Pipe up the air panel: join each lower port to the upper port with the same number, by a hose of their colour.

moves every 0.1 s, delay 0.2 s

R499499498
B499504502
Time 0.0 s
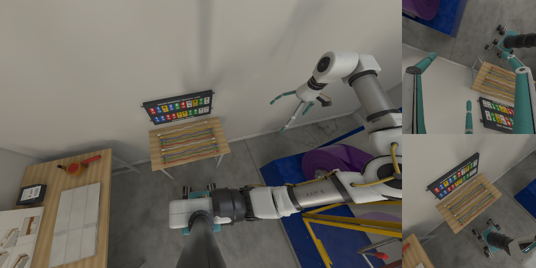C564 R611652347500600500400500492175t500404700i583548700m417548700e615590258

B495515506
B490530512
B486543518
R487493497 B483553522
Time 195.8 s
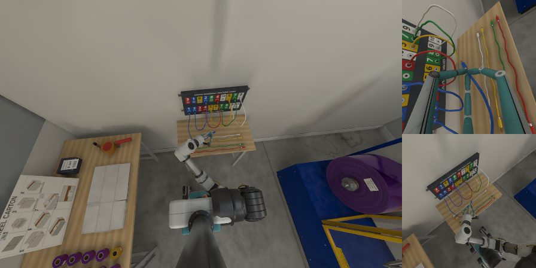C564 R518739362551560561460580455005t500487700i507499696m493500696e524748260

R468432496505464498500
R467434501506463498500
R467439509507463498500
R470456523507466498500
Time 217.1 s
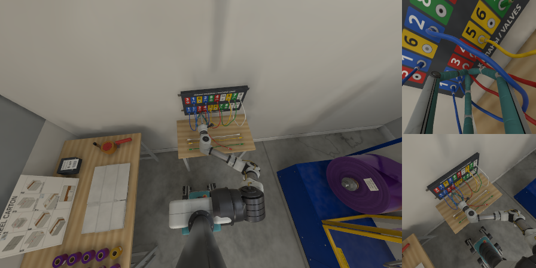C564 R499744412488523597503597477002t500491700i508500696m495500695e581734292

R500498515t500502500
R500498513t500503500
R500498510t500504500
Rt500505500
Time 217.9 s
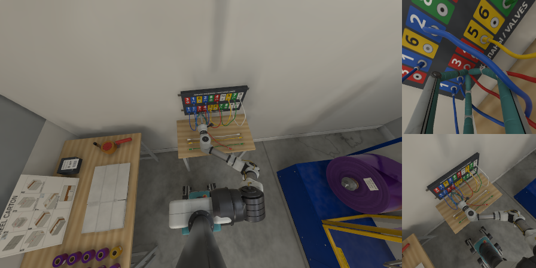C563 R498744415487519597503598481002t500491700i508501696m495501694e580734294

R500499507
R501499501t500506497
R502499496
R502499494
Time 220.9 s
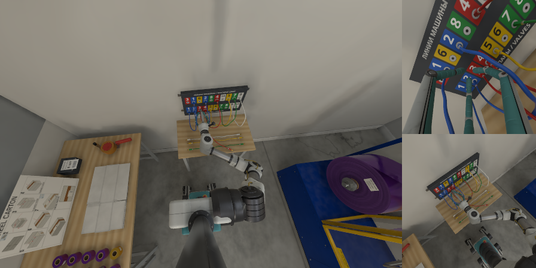C564 R500725405487519597503598481021t500483700i515509700m485509700e585732292

R506502423498511502500
R507508425497515503500
R510512433495521505500
R513516444494527507500
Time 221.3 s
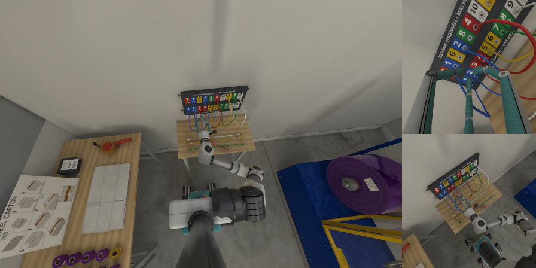C564 R503719383493521598500598479021t500483700i515508700m485509700e586736284

R514519458493532508500e435529466
R514520471492535508500e420528459
R515520481491536509500e408524452
R518522487490537509500e403515450
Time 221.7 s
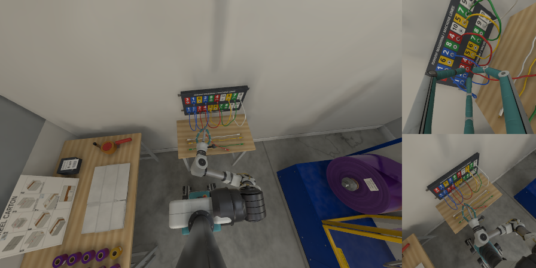C564 R508725364517527595487596475021t500483700i515508700m485509700e572746273

R522525492489536509500e404505454
R527529496488535509500e415495469
R532534500488535510500e434491489
R536538502488534511500e457490511
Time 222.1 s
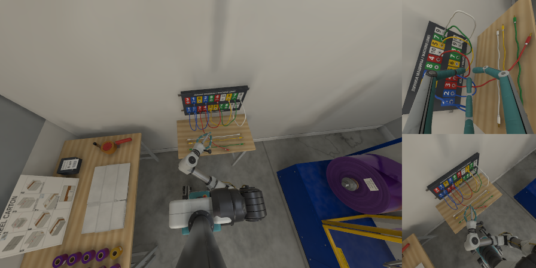C564 R517733358549540578467591474021t500483700i515508700m485509700e542752258

R536538503489535511500e470489525
R533535504490535510500e471487531
R529532504492535508500e466483532
R526532504492535507500
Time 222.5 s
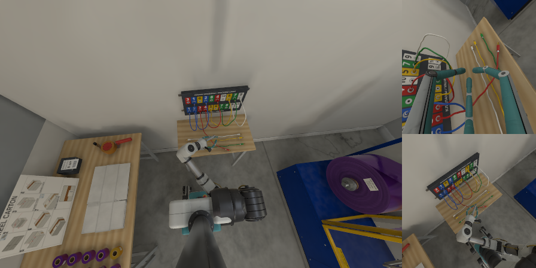C564 R530746357568556547447582480021t500483700i515508700m485509700e525749258

R526537503493534506500
R527543502493531505500
R527546501495523504500e495491522
R525544499497515503500
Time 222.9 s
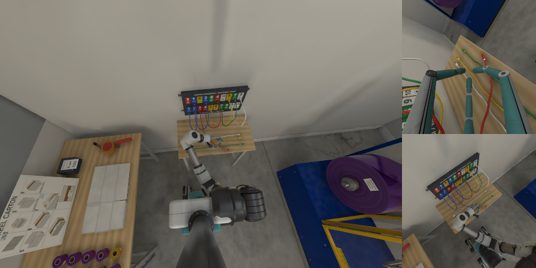C564 R540758356575565512435576496021t500483700i515508700m485509700e515744269

R517532498499507502500
R509518498
hold
hold
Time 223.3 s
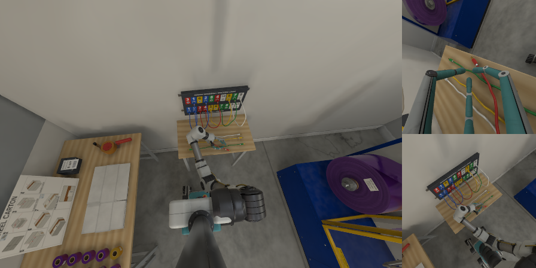C564 R549773354573568492433573507021t500483700i515508700m485509700e514742274

R500499499
R500499499500500500500
hold
hold
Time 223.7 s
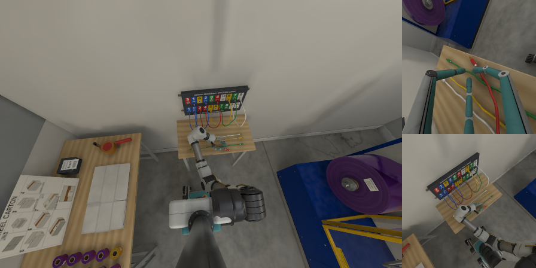C564 R549775354573568492432573507021t500483700i515508700m485509700e514742273

hold
R490498495500503500500
R483498493500506500500
R482498493500506500500
R488499495
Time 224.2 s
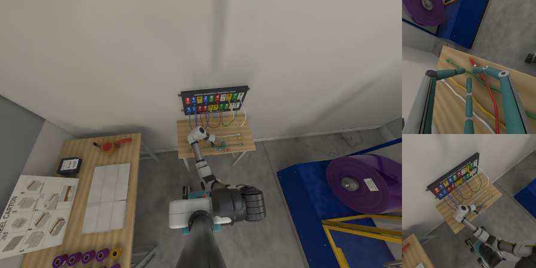C564 R547775353572568490432573509021t500483700i515508700m485509700e513741274

R494499497500502500500
R498499498
hold
R499499499
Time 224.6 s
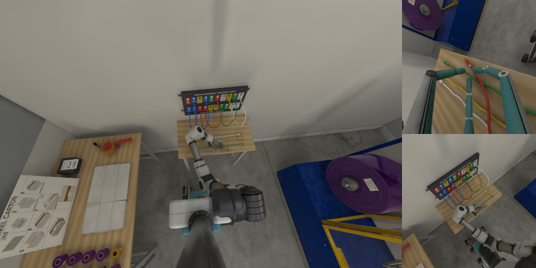C564 R545775352572568488433573512021t500483700i515508700m485509700e511740274

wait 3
R505504497
R512509494
R516515492
R516517492
R510518495
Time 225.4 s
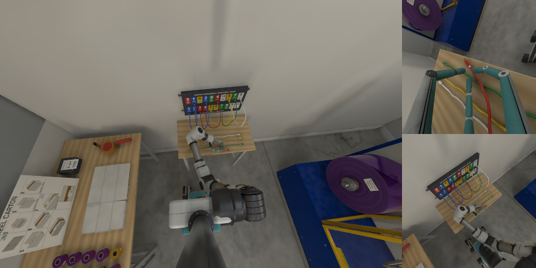C564 R547777351572568488433573512021t500483700i515508700m485509700e512741274

R504518497
R500513498
hold
hold
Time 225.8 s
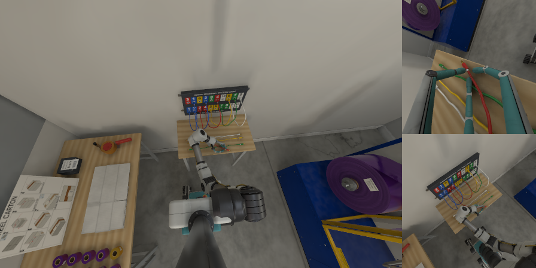C564 R550783350572568487433573512021t500483700i515508700m485508699e514743271

Ri500503500
hold
Ri500504501m500504501
Rt500508500i497501501m524489490
Ri474488489
Ri475489489m518491491
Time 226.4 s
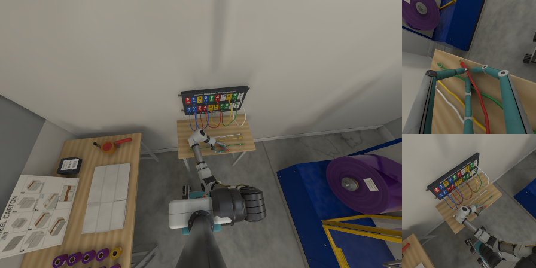C564 R550783350572568488433573512018t500484700i515506699m486505699e514743271

Ri480490490
hold
hold
hold
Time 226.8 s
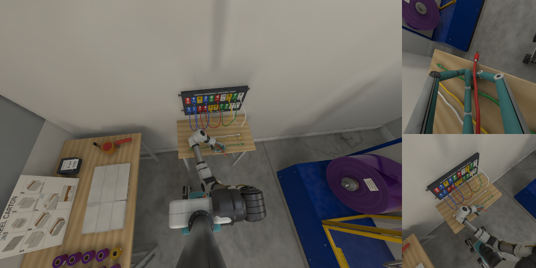C564 R550784350572568488433573512007t500489700i495501692m509491687e514743271

hold
hold
hold
R497488500
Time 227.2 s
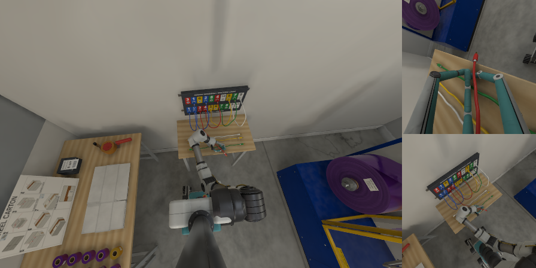C564 R550784350572568488433573512007t500489700i494501692m509491687e514743271

R495477501
R492468502
R491468502
R493477501
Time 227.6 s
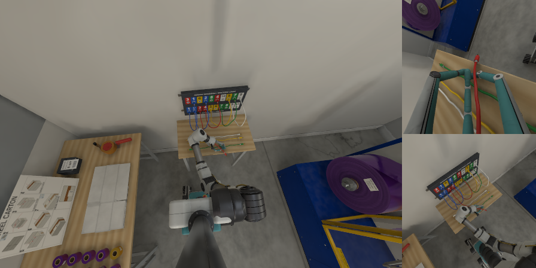C564 R549780350572568488433573512007t500489700i494501692m509491687e514742271

R495487500
hold
hold
hold
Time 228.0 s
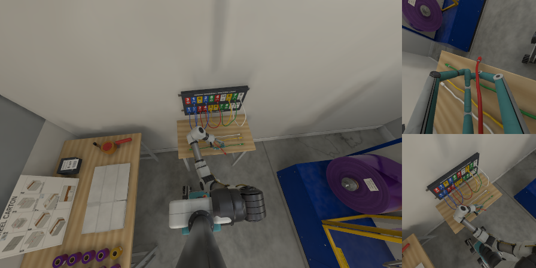C564 R547773351572568488433573512007t500489700i494501692m509491687e512741273

hold
hold
hold
hold
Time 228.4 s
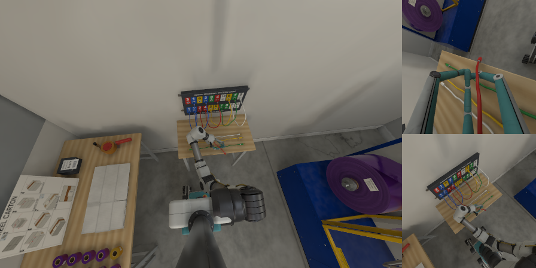C564 R547773351572568488433573512007t500489700i494501692m509491687e512741273

hold
hold
Rt500498500i517506508m480516513
Rt500494500i520507508m476518513
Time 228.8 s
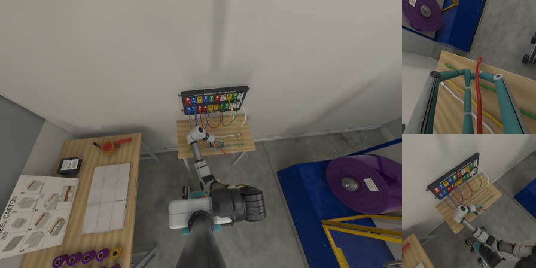C564 R547773351572568488433573512007t500489700i494501692m509491687e512741273

R495501501t500494499i518505505
R491503503
R490503503t500499500
R493502502
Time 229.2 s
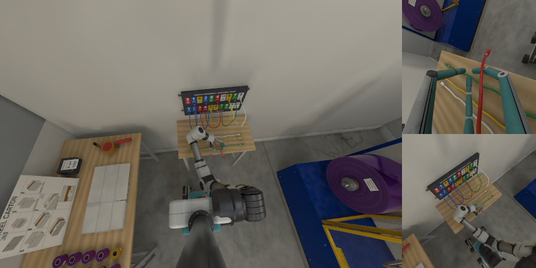C564 R547774351572568488433573512019t500484699i514508699m486508699e512741274

R496500500
hold
hold
R499499499
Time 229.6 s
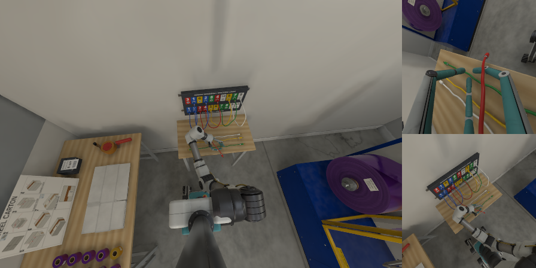C564 R544775352572568487433573512021t500483700i514509699m485509700e511740274

hold
hold
hold
hold
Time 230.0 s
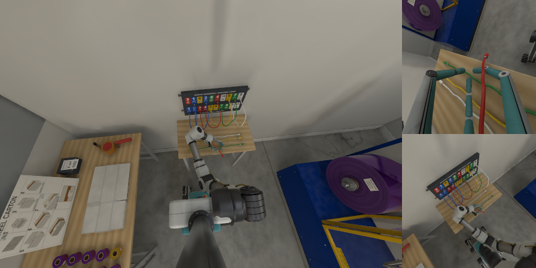C564 R544775352572568488433573512021t500483700i514509699m485509700e511740274

hold
Rt500511500i491494500m509495500
hold
hold
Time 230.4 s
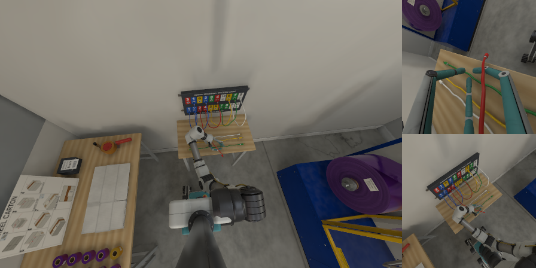C564 R544775352572568488433573512020t500484700i514509699m486508700e511740274

hold
hold
hold
hold
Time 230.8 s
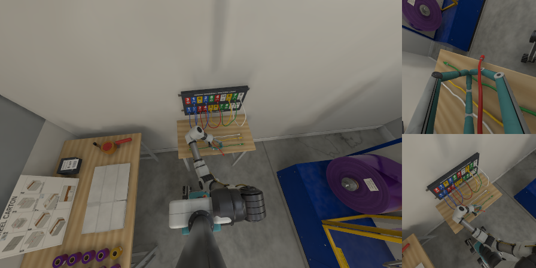C564 R544775352572568488433573512001t500493700i506504700m494504700e511740274

hold
hold
hold
R500488498502497506500e495500494
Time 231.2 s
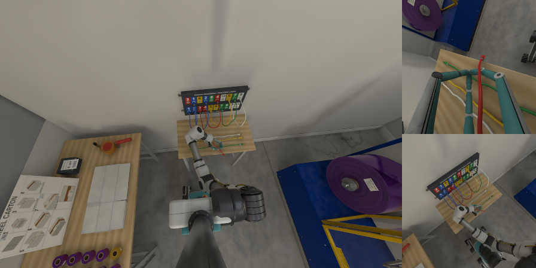C564 R544775352572568488433573512001t500493700i506504700m494504700e511740274

R501476497505494512500e494501489
R502465496507492518500
R503462496508490520500
R506463498508490521500
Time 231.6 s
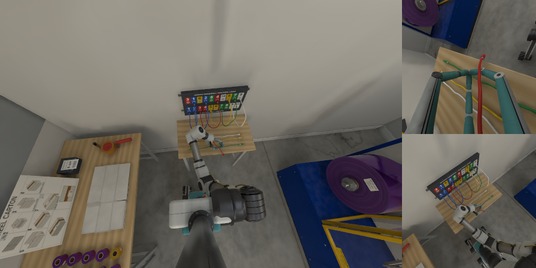C564 R544771352567574492427567511001t500493700i506504700m494504700e510740272

R509466500507489521500
R514471502507489521500
R518476505508489521500
R523482509508489521500e504497516
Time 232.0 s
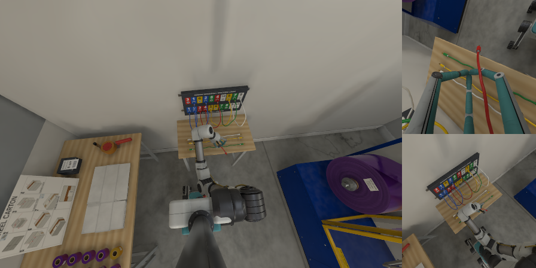C564 R545760353547588506412546507001t500493700i506504700m494504700e509741270

R527489514508490520500e505495522
R530499521507490519500e515498525
R531511527507491517500e530504524
R528523528506493514500e534507516
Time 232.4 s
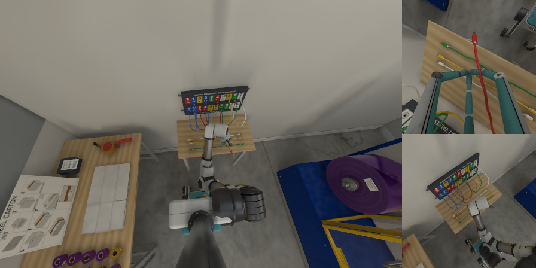C564 R551756357523596519403524498001t500493700i506504700m494504700e510740274

R522534526504495510500e530509506
R512542519503497506500e528512493
R504548513e524514484
R499547508
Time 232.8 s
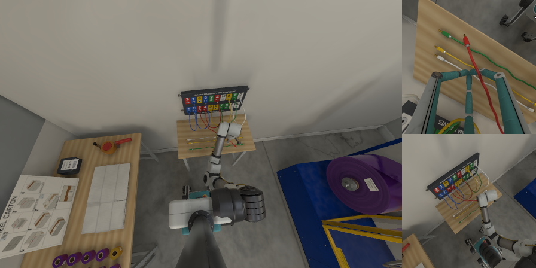C564 R559764367506597525401508491001t500493700i506504700m494504700e518741280

R497542504501500501500e515510482
R497528502e512507487
hold
hold
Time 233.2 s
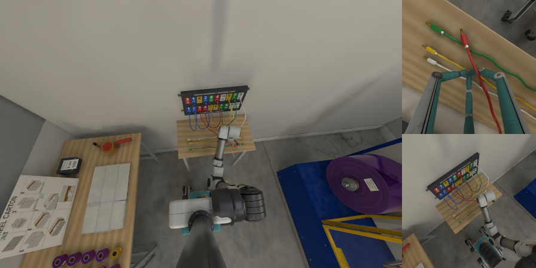C564 R559779370504596526401507491001t500493700i506504700m494504700e524745274

hold
hold
hold
hold
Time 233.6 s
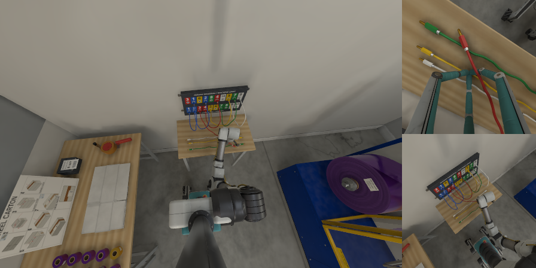C564 R559782370504596527401506491001t500493700i506504700m494504700e526746272

Rt500486499i515508500m486508500
Rt500485500i515509500m485508500
Rt500483500i516510500m484509500
Rt500481500i518510500m482510500
Rt500481500i515508500m485509500
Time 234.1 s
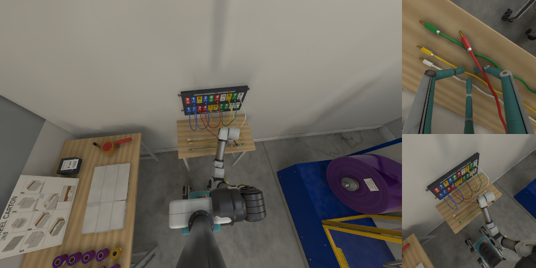C564 R559782370504596527401506491031t500479700i520511700m481511700e526746272

Rt500487500
Ri506504500
Ri508505500
Ri509505500
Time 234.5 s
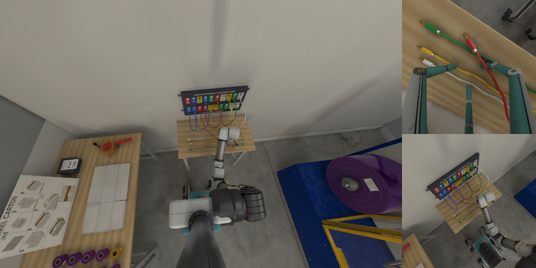C564 R559781370504596527401506491069t500458700i534520699m464521700e526746273

Ri509505501
Ri507503501
Ri505502502
Ri503500502
Ri500499502
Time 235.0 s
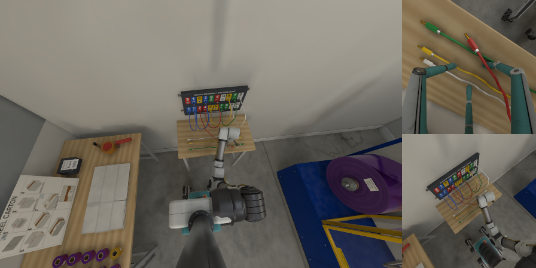C564 R559781370504596527401506491074t500457700i539523699m464521700e526746273

Ri499498501
R499499498i497497500
R497491495i496496499
R496481490i496496498
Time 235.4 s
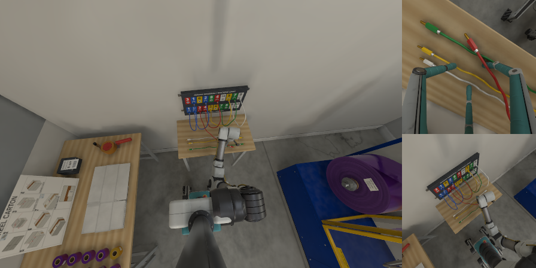C564 R559781370503596526401506491073t500457700i538522700m464521700e526746273

R494470486i499500499
R495467484i502502500
R496468485i502503501
R497473487
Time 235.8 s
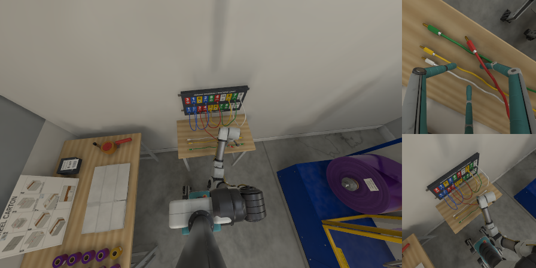C564 R558776368503596527401506491069t500457700i534518699m464521700e525746272

R498481491i501501500
R498489494
hold
hold
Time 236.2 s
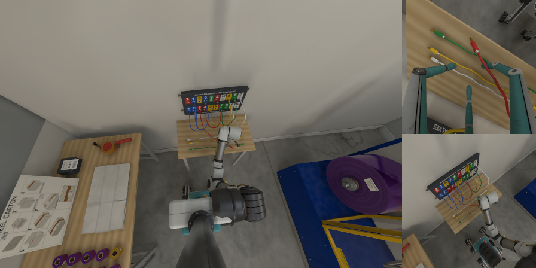C564 R557768364504596527401506491072t500457700i537521700m464521700e524745273

hold
hold
hold
hold
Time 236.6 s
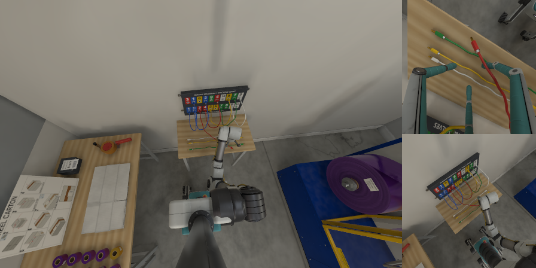C564 R557767363504596527401506491072t500457700i537521700m464521700e524745274

hold
R501506501497500500500
R502514504495500501500e503497509
R503522507493499502500e505497513
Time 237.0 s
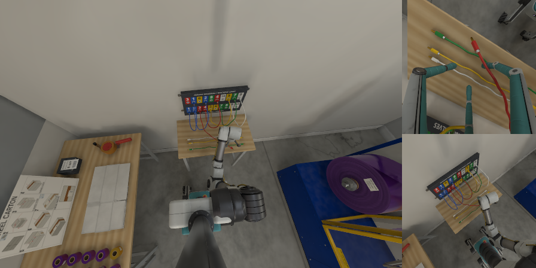C564 R557767363504596527401506491072t500457700i537521700m464521700e524745274

R502524508492499502500
R504524508492499502500
R506523507492500502500
R511518507493500502500
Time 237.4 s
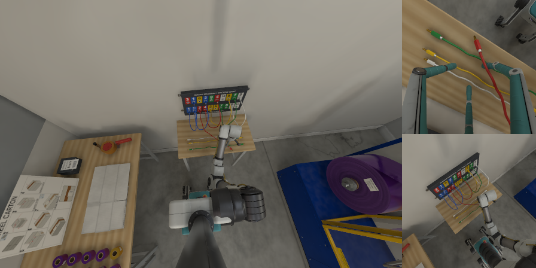C564 R558773365502598520401504489072t500457700i537522700m464521700e525745277

R516514505495500502500
R520507502497500501500
R519503499
R515500497
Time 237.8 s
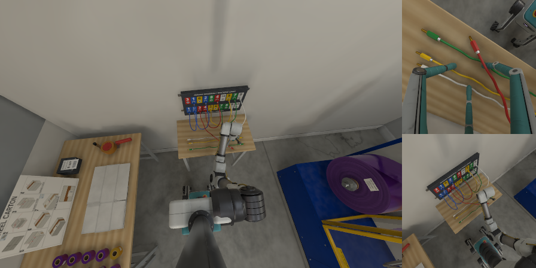C564 R561780367499599511401501489072t500457700i537522700m464521700e529744281

hold
R503499498
hold
hold
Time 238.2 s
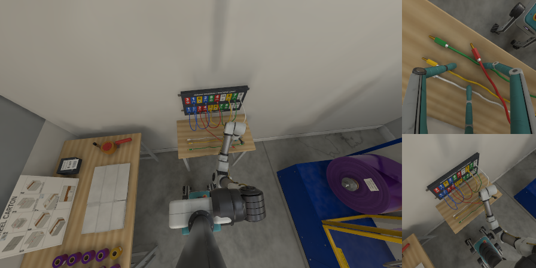C564 R566781366499599510401500489072t500457700i537522700m464521700e533744282

hold
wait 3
R495493491
R491487485e484497497
R487478485e461487507
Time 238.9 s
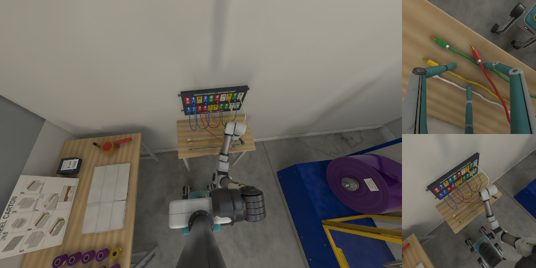C564 R566781366499599510401500489072t500457700i537522700m464521700e533744282

R485472490e447477518
R484471494e447472523
R484473496e457474520
R488481497e473481514
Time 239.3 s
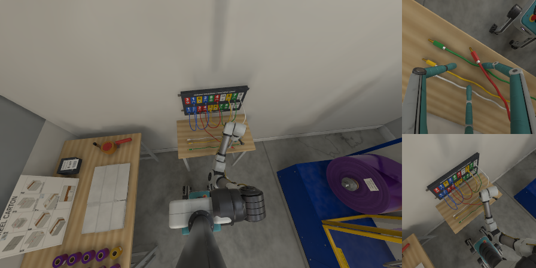C564 R563776363498599511401500489072t500457700i537521700m464521700e523741283

R493488498e486489509
hold
hold
hold
